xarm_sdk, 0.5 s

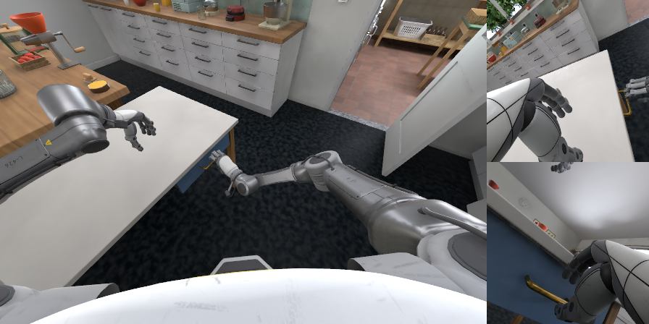R 649 98 735, 63 48 -61, 48 37 79, 41, tips 14 23 134, 25 79 135, 7 79 135, -11 80 131. L 568 304 1002, 0 -1 -100, -98 18 0, 61, tips 12 -13 134, 25 -89 136, 7 -90 136, -11 -90 132. Base. Camera 129 -5 1415, 60 -5 -80, -9 -100 0
right.set_servo_cartesian([648.6, 97.9, 734.7, 127.4, -0.1, 127.3])
right.set_gripper_position(332)
right.move_thumb(14.0, 22.7, 134.1)
right.move_index(24.7, 79.4, 135.1)
right.move_middle(6.7, 79.5, 135.5)
right.move_ring(-11.3, 79.6, 131.2)
left.set_servo_cartesian([568.0, 304.4, 1001.7, -179.9, -0.3, -100.3])
left.set_gripper_position(500)
left.move_thumb(12.3, -12.5, 134.0)
left.move_index(24.7, -89.5, 135.6)
left.move_middle(6.7, -89.8, 135.5)
left.move_ring(-11.5, -90.1, 131.7)
base.move(0.0, 0.0, 0.0)

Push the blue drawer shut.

right.set_servo_cartesian([615.5, 55.9, 764.9, 132.9, -0.1, 123.3])
right.set_gripper_position(644)
right.move_thumb(10.5, 2.4, 134.2)
right.move_index(24.8, 100.0, 135.2)
right.move_middle(6.8, 100.1, 135.5)
right.move_ring(-11.3, 100.3, 131.3)
left.set_servo_cartesian([568.1, 304.7, 1001.6, -179.9, -0.2, -100.3])
left.set_gripper_position(826)
left.move_thumb(8.6, 8.9, 133.2)
left.move_index(24.8, -109.4, 135.7)
left.move_middle(6.8, -111.5, 135.6)
left.move_ring(-11.5, -111.9, 130.8)
base.move(0.1, 0.1, 0.0)
